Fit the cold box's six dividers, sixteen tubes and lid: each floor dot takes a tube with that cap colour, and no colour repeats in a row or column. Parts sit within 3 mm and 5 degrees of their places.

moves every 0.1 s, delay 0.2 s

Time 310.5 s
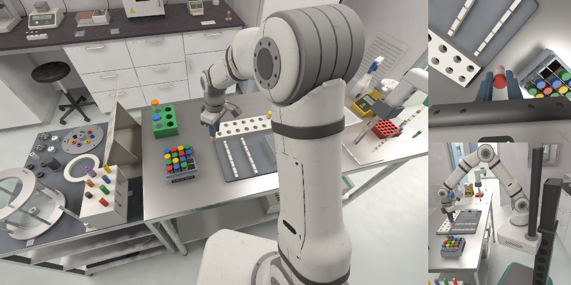C551 R491646373501600500448500415021e517531302 E513551

R466497469499499500500
R474498476
R484499485
R492500492
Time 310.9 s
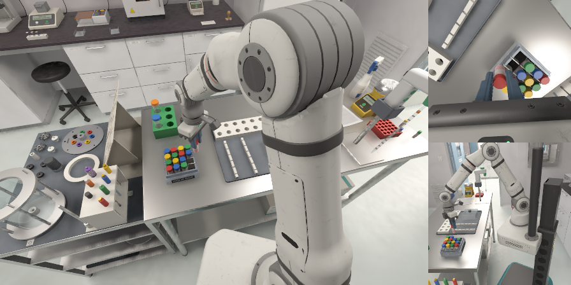C551 R475645359501600500449500414021e512529295 E513551

R497500497
hold
hold
hold
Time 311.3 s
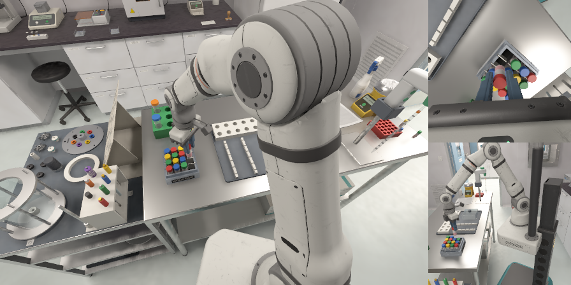C551 R472645356501600499449500414021e511529294 E513551

R500508501
R500516501
R500522501
R501523500501500500500
R501525499
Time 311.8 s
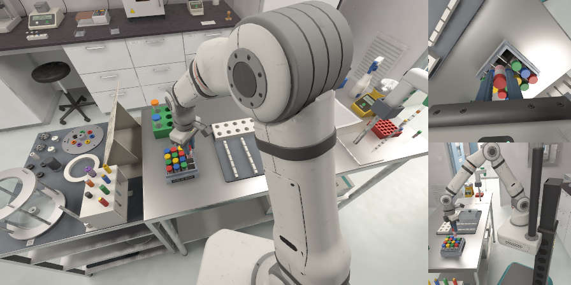C551 R472649356501600499449500414021e509530297 E513551

R500525499
R500521500
R500515500
R500509500
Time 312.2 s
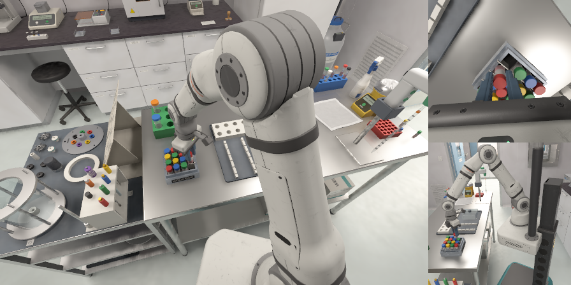C551 R472659356501600500449500414021e506534302 E513551

R500506500
hold
hold
R501501500500500500510
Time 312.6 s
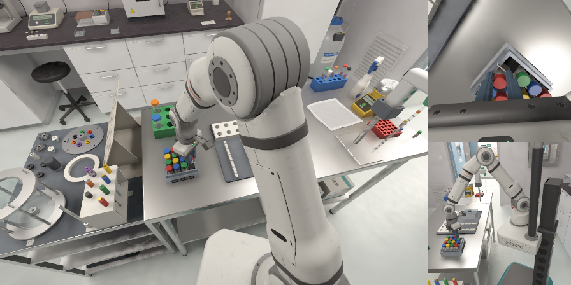C551 R472663356501600500449500414021e505535303 E513551

R500501500500500500507
hold
R500500500
R500498500
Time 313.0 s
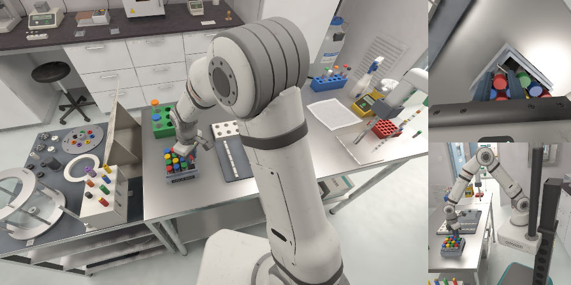C551 R472663356501600500449500414030e505535303 E513551

R500490500
R502481502
R514479510
R528483520500501500509
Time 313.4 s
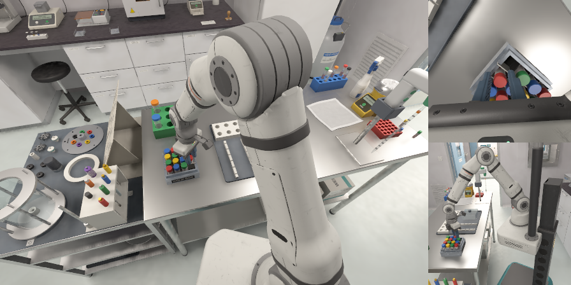C551 R472661356501600500449500414028e506535302 E513551

R540491530
R545497534
R547501535
R547502535
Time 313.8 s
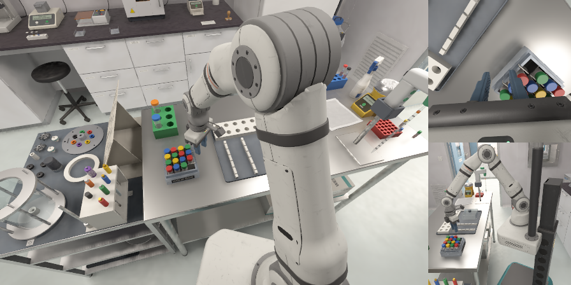C551 R484655365500600500448500415037e512532303 E513551

R548502535
R548502535500501499500
R547502535
R546501536
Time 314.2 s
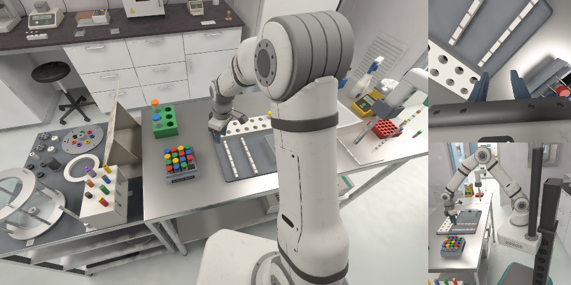C551 R507656381500600499448500415037e522536312 E513551

R547501535
R548501535501501500500
R547502535
R547502535
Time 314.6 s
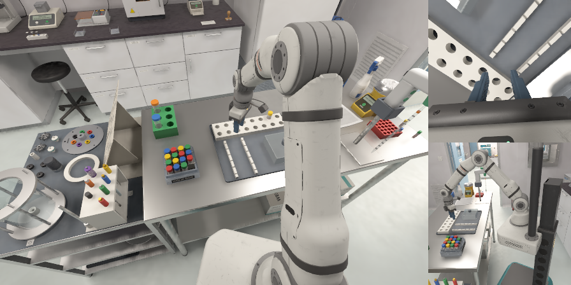C551 R526656395500600499447500415037e531542321 E513551

R547502535
R547501535
R547501535
R545501534500501500500
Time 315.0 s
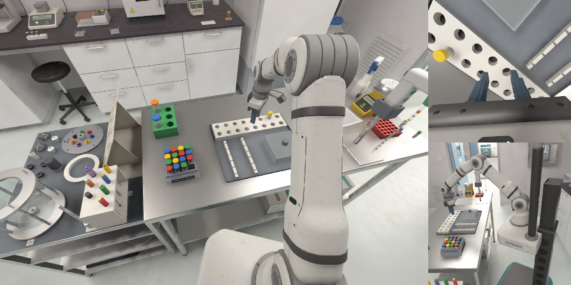C551 R543657408500600499447500415037e538548327 E513551

R539502529
R531501522
R519500514
R510499507
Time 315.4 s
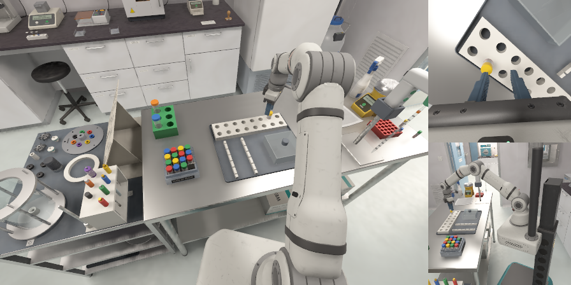C551 R562658421500600499446499416037e549561337 E513551

R503500503
hold
hold
hold
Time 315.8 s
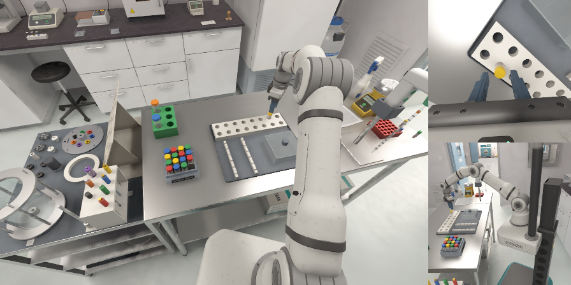C551 R565658423500600499446500416037e550564338 E513551

hold
R500506499
R500513499501500500500
R500519500
R500519500
R500515500
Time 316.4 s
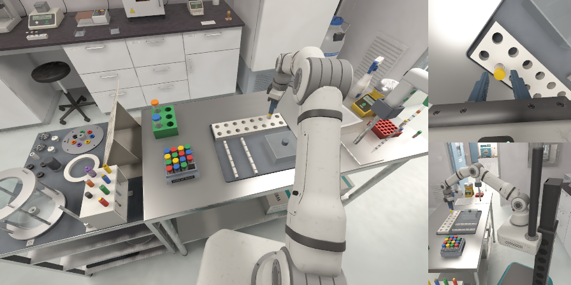C551 R565661423500600500446500416037e550565339 E513551

R500509500500500500480
R500504500
hold
hold
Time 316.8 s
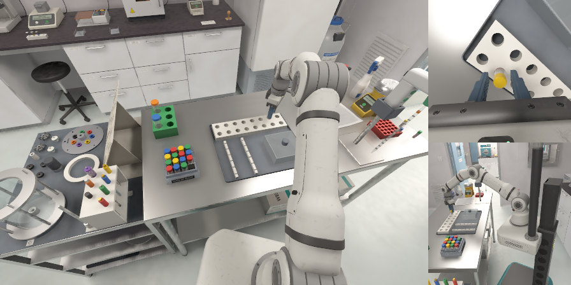C551 R565666423500600500446500416037e550567340 E513551

R500500499
hold
hold
R500500500500500500495
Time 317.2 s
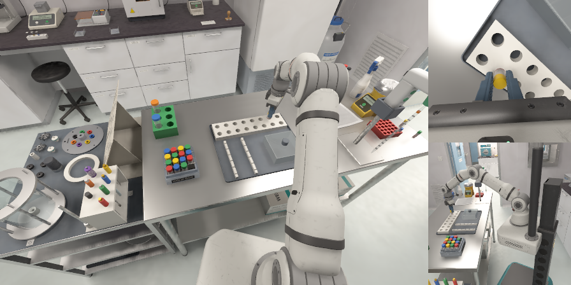C551 R565667423500600500446500416021e550567340 E513551

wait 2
R500494500
R500487500
R500478500
R499471498
R491465492
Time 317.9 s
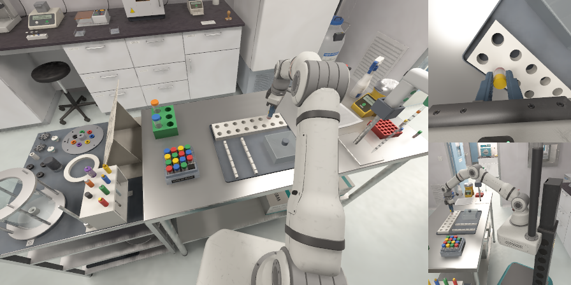C551 R565665423500600500446500416021e550566340 E513551

R481464484
R469473475
R461486468499499500500
R458496464
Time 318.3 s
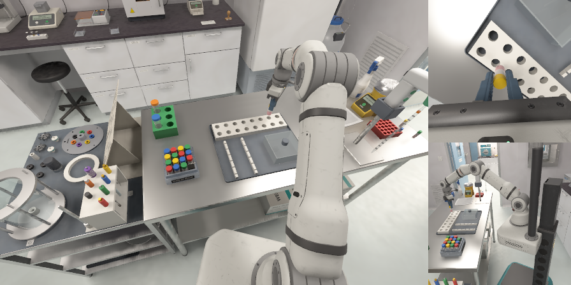C551 R560650419500600501446501416021e546554332 E513551

R457498464
R457498464
R457497464
R457497464
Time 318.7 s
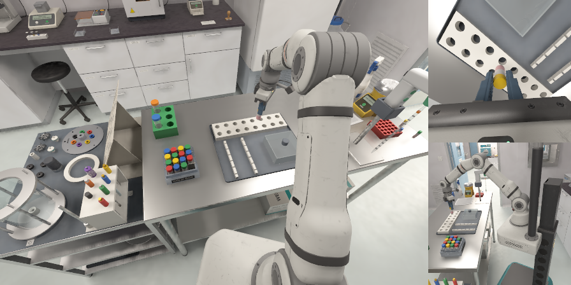C551 R542648405501600500447500415021e538543322 E513551

R457497464
R457498463500499500500
R457498464
R457498464499499501500
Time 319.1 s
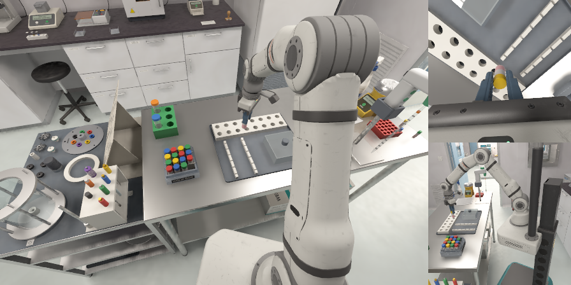C551 R527647392501600500447500415021e532537315 E513551

R457497464
R457498464
R457498464
R457498464
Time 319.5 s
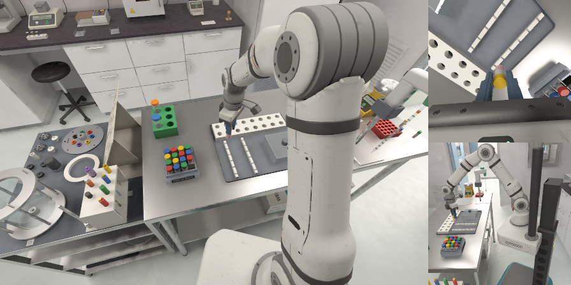C551 R509646378500600500448500415021e525531305 E513551

R457497464
R457497464500499500500
R459498465
R465498471
